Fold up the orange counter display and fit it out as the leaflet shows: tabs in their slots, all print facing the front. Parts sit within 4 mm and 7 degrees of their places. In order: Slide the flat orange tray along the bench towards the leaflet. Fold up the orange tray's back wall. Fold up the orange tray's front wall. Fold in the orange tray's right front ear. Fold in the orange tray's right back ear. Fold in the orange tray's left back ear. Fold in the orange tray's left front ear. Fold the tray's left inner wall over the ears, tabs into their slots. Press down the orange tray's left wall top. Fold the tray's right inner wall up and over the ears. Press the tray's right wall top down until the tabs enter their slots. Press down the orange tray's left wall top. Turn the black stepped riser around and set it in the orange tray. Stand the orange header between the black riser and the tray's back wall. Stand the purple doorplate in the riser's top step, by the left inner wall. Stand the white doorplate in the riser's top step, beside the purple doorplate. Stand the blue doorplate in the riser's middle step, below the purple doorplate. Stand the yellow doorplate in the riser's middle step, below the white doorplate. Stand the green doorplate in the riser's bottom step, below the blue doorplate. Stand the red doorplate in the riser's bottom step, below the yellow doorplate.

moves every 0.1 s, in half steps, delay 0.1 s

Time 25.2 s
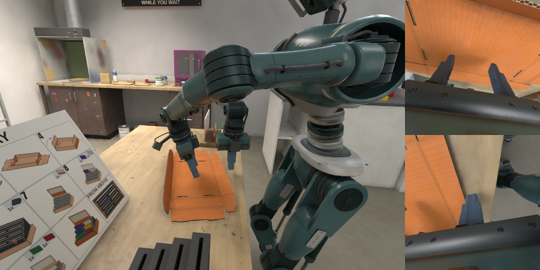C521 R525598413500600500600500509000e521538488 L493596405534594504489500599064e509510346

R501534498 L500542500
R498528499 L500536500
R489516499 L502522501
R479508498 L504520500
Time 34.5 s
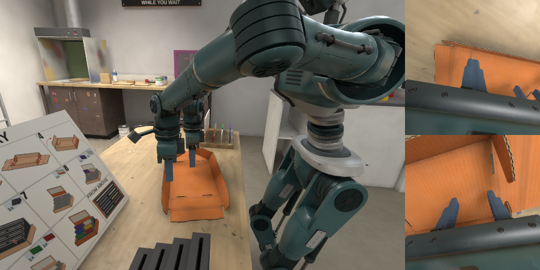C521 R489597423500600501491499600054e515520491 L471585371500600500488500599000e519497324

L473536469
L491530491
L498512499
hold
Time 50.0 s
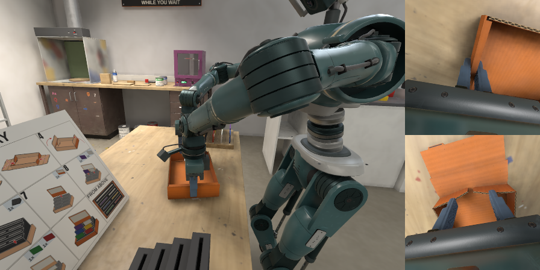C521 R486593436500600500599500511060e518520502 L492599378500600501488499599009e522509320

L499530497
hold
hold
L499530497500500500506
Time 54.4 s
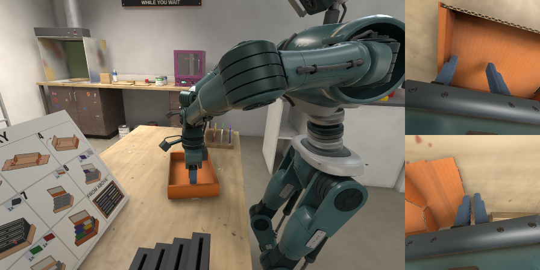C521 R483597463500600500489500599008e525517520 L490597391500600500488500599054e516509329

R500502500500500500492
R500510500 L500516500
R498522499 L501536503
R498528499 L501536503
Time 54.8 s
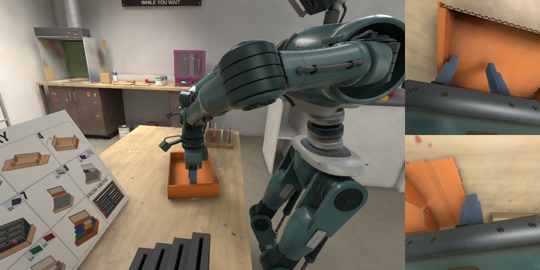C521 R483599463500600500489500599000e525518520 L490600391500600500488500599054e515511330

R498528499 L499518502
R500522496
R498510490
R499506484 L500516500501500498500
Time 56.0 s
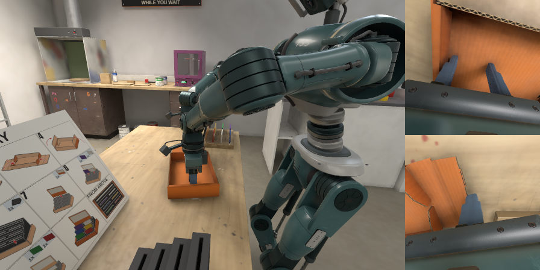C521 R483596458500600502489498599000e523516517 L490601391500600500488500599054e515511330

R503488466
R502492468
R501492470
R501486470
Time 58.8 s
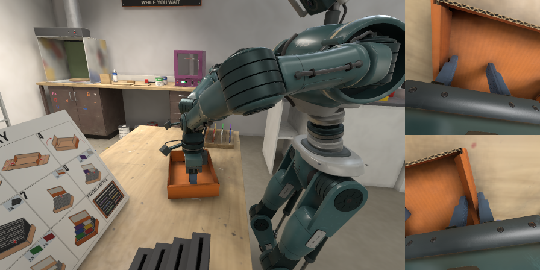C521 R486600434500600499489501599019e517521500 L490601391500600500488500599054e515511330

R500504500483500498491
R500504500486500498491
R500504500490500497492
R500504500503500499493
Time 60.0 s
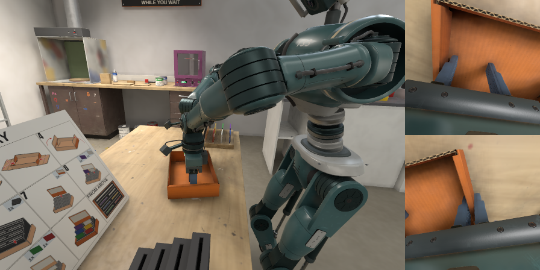C521 R486600435499600501489499599009e517521500 L490601391499600500488500599054e515511330

R502530496500500500506
R502532496
hold
R502528496499500497500
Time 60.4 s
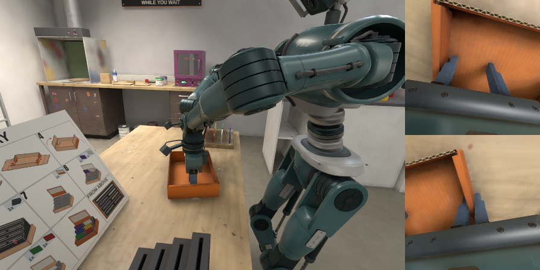C521 R485601435499600501489499599009e517521499 L490601391499600500488500599054e515511330

R502518496
R502508496499500497513
R502498496
R499482497
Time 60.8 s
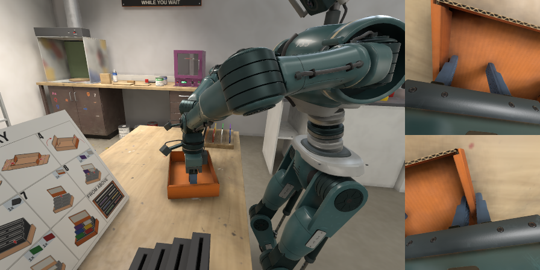C521 R486601435499600500489500599022e517522499 L490601391500600500488500599054e515511330

R499464502
R498450504
R497448501
R498458495
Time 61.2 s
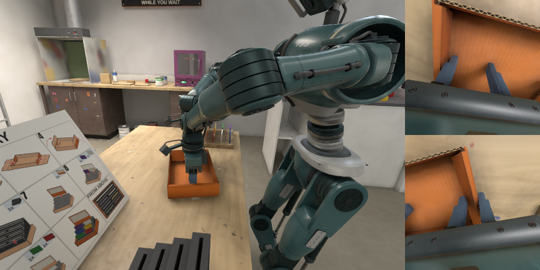C521 R486594435500600500489500599023e517517501 L490601391500600500488500599054e515511330

R499478479
R502498468
R502518472
R501528489
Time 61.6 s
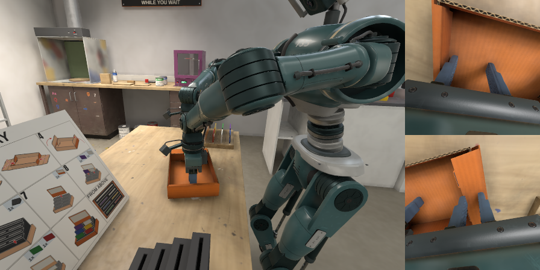C521 R486590430500600500489500599022e516516498 L490601391500600500488500599054e515511330

R499530497
R499528502 L501514498
R498526504 L501496498
R497516505 L502474496
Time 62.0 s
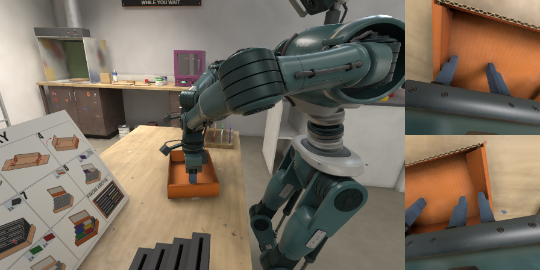C521 R486593429499600500489500599022e516518496 L490601391500600500488500599054e515511330

R499494506 L499444497
R500472504 L500428496e505454485
R499458506 L500434496e504456487
R499458506 L500452496e506474487
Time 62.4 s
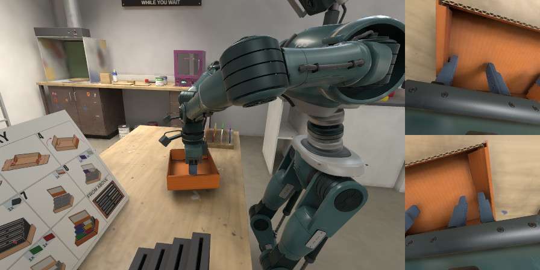C521 R487590429500600499489501599021e516516497 L490590392500600501488499599053e516504328

R497474505 L498474495e504490491
Le502496501
L500500500
hold
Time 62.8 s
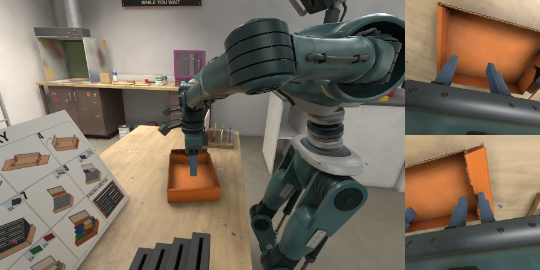C521 R486586430500600500489500599022e515514498 L490585391500600500488500599054e517502327

hold
L500500500
R500500504494498499508 L500508496
R498498508481500498500 L500520491
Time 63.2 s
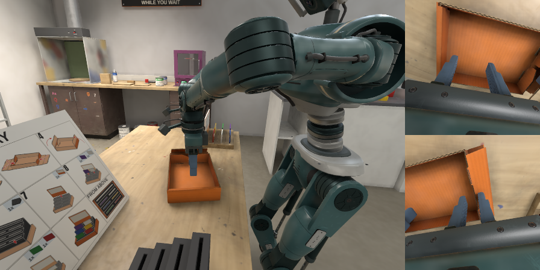C521 R486585430500600497489503599028e516514499 L490586390500600500488500599054e517502327

R498496514469500496511 L501534485
R498494519456500494500 L501544480
R498498521450500494500 L502552481
R498506523447502494500 L501556489
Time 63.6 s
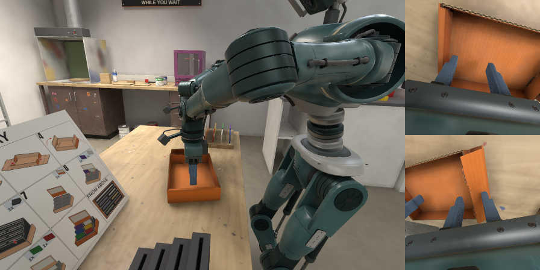C521 R486584433504595470489530595034e522519514 L491594387500600500488500599054e518507325

R498514523449502495500 L501552498
R498516523452500494500 L500540500
R498520514464500496500 L500526500
R498532499482500500500
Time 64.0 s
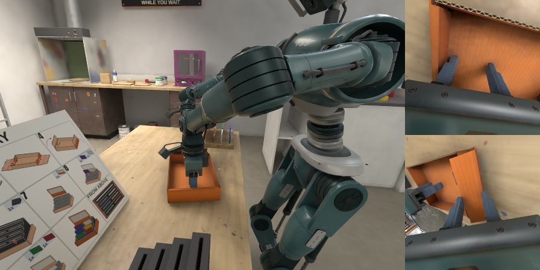C521 R485588438507580441492560580034e533529525 L491601387500600500488500599054e517511327

R499534484496500500500
R501520476
R501506474503500499500
R501500474506500501500
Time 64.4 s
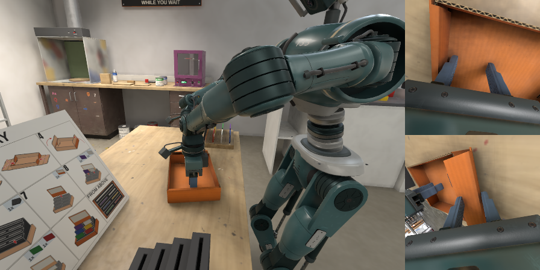C521 R486592434507579439492561579034e532532522 L491601387500600500488500599054e517511327

R500500473514500502500
R500502473523500502500
R502506479537500502500
R501510485551500505500e449452435
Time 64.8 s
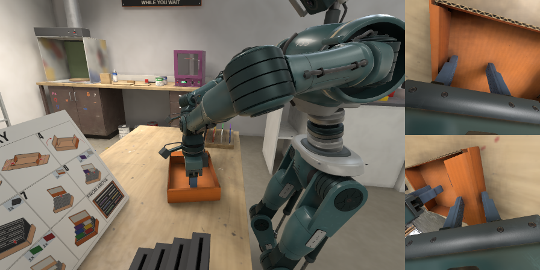C521 R486592429505588453491547588034e526527516 L491601387500600500488500599054e517511327

R500514491557500506503
R498514495557500506500
R498516499549500504500
R498518499536500504500
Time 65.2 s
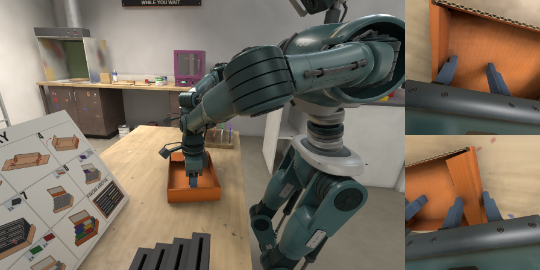C521 R487595428501600494489506599037e517519499 L491601387500600500488500599054e517511327

R497522501521500502500
R496524503
R498524504503500499496
R498522504
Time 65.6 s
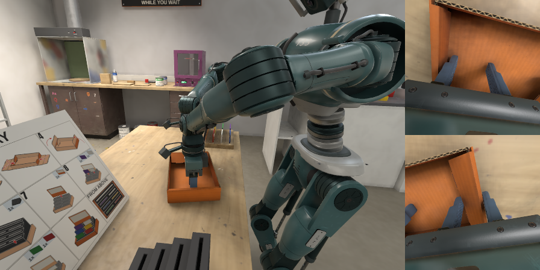C521 R486598428500600501489499599036e516520494 L491601387500600500488500599054e517511327

R499518502500500500490
hold
R497504501496502500485
R498502504489502499500
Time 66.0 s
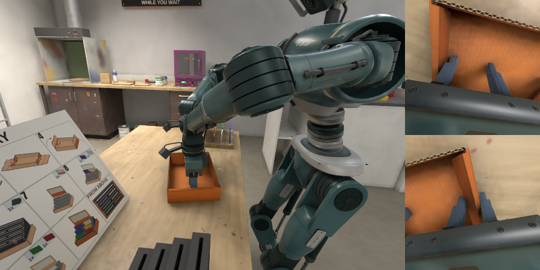C521 R486600430500600501489499599019e516521495 L491601387500600500488500599054e517511327

R498502499485500499482
R498502499486500498500
R499502497486500498500
R499502497489500499500
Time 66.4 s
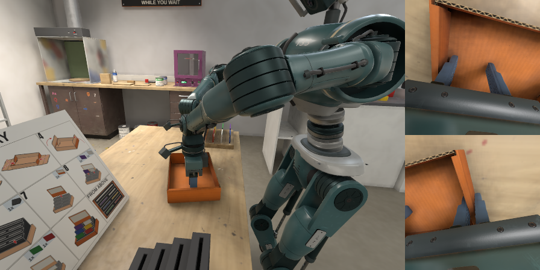C521 R486600430501600493489507599011e517522499 L491601387500600500488500599054e517511327

R498502499500500500500
R498502499513500502500
R498502499514500502500
R498502499506500501500
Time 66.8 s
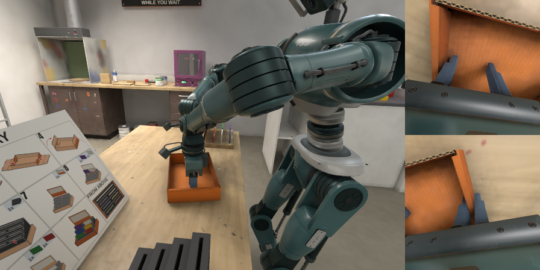C521 R486600431500600500489500599008e516521496 L491601387500600500488500599054e517511327

R499508497
R499520497
R498528499
hold
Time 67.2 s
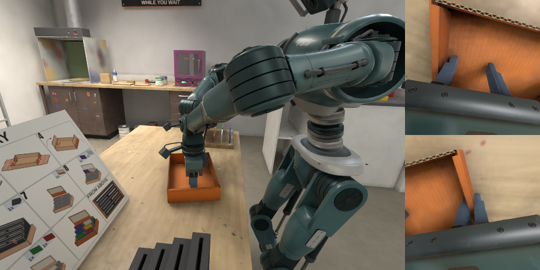C521 R486600431500600501489499599008e516521495 L491601387499600500488500599054e517511327

hold
R498530499500500500506
R498532499
R498534499
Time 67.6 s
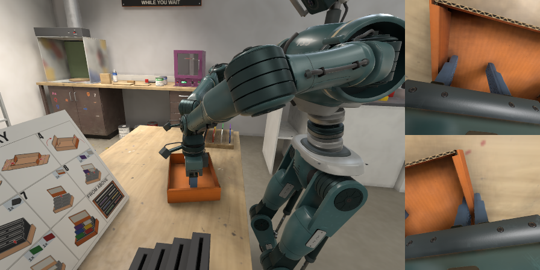C521 R486601431499600501489499599009e516521495 L491601387499600500488500599054e517511327

R500532500498500499506
hold
R501526498
R501524498501500498500
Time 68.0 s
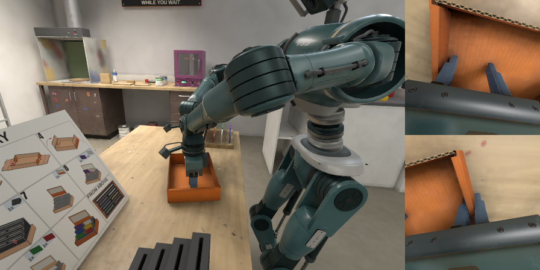C521 R486602431499600500489500599009e517522496 L491601387499600500488500599054e517511327

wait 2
R501516498
R501510498500500500500
R496508498499500511500
R495506497499500526500 L500512500
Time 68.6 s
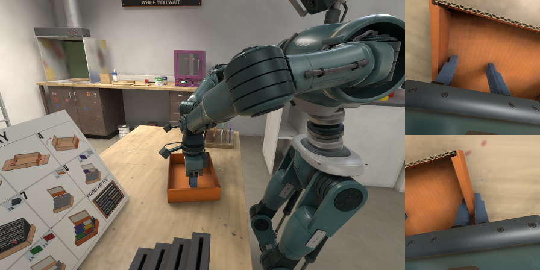C521 R486602431499600500489500599009e517521496 L491601387500600500488500599054e517511327

R490506497497500534500 L498494499
R488506497497502534500 L496470503500498500460
R489506499498502528500 L484442515500498500460
R493506501498502521500 L473430529503500499460e488460516
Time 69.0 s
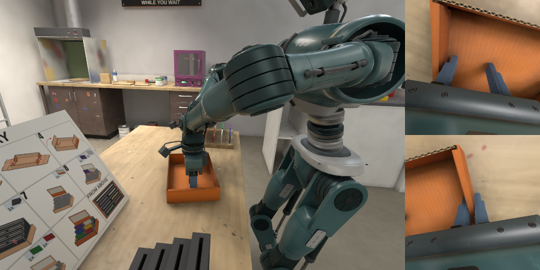C521 R485601430478598498489500599009e517520500 L490597387500600500487500599045e517508326

R495506502500500513500 L467444551508500493460e481474531
Re500498500 L466464570516500485500
R495508502 L467480582523500480500
L467486586527500477500
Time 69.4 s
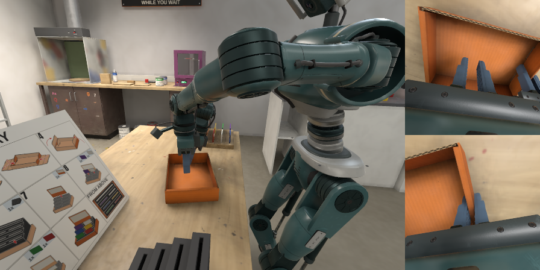C521 R484601430472596497489500599009e517520500 L483586399507599508487493599009e513505335

L470490590527500477500
L466488593527500477500
L468492589526500479500
L470494585525500481500
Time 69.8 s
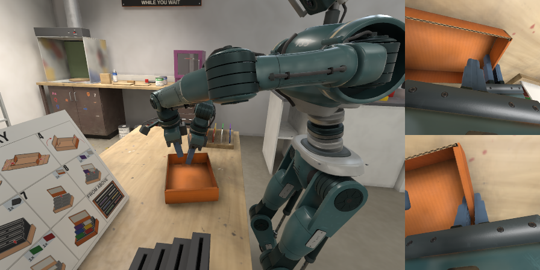C521 R484601430472596497489500599009e517520500 L477583418523593527484476596000e509513349

L479504567517500488500
L486514547507500495500
L494514522
hold
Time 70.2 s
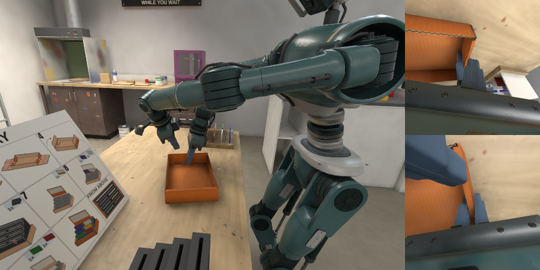C521 R484601430471596497489500599009e517520500 L473584430531588536482468593000e508518360

hold
hold
L498502499
hold
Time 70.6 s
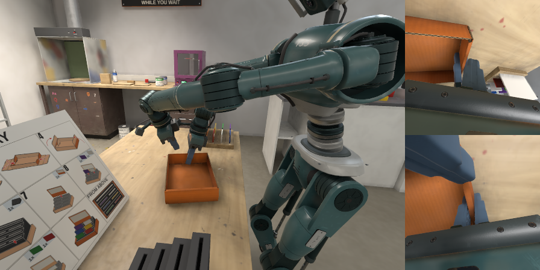C521 R484601430471596497489500599009e517520500 L473585430530588536482468593000e508518360

L497504501
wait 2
L498500499
hold
R496508503501502503507 L497502496
L495506491
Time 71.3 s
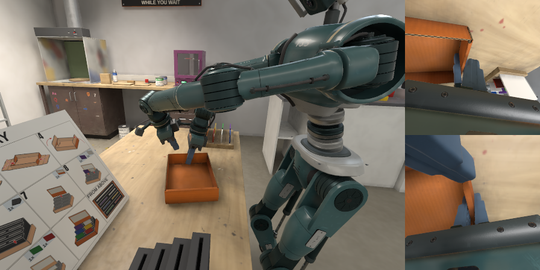C521 R484601430471596497489500599009e517520500 L473585431530588536482468593000e508518360

L494510486
L494514488
L498518495
L500518500
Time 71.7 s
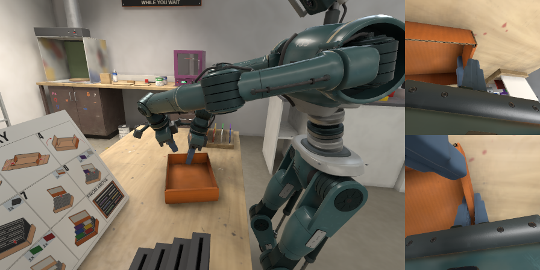C521 R484601430471596497489500599009e517520500 L472587428530588536482468593000e508520360

L499518502
L499518502
R496508503500500500500 L499522502
L497526501
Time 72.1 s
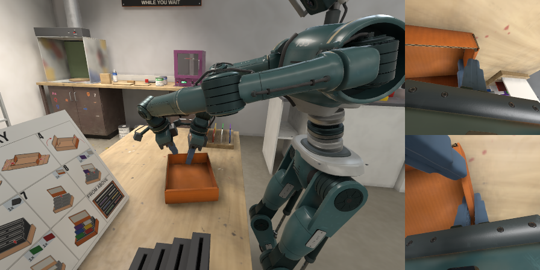C521 R484601430471596497489500599009e517520500 L472589428530588536482468593000e509520360

L498528499
R496508503502500501500 L498530499
hold
hold
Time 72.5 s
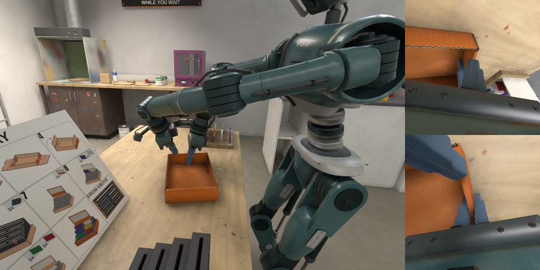C521 R484601430471596497489500599009e517520500 L472589428531588537483467593000e509521361

hold
hold
hold
hold
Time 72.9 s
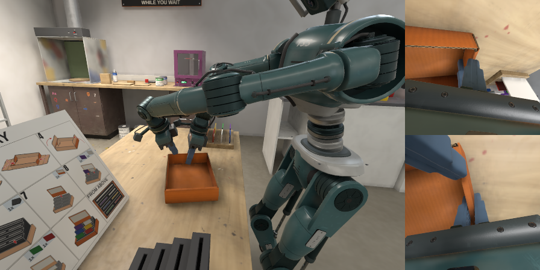C521 R484601430471596497489500599009e517520500 L472589428531588537483467593000e509521361

hold
hold
R498508504502500501510
R497508505502500501504
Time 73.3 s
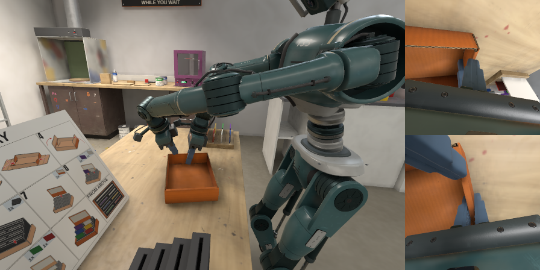C521 R484601430471596497489500599009e517520500 L472589428531588537483467593000e509521361

hold
hold
hold
hold
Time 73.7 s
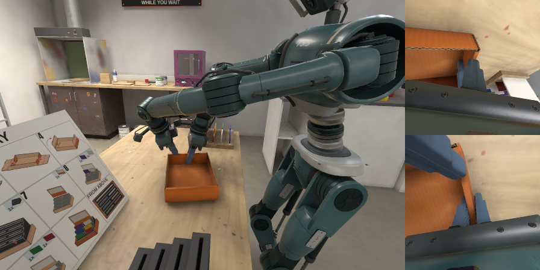C521 R484601430470595497489500599013e517520501 L472589428531588537483467593000e509521361

L498528499
hold
hold
L499530497
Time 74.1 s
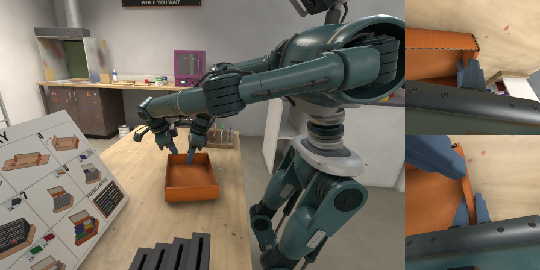C521 R484601430470595497489500599013e517520501 L472589429531588537483467593000e509521361

L499532497
L499534497
R497508501501500498513 L499536497
R498506499
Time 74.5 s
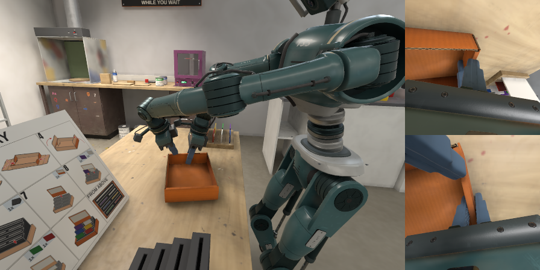C521 R484601431470595498489499599018e517520501 L472590428531588537483467593000e509521361

R498506495
R499506493 L499532497
L499530497
L499528497
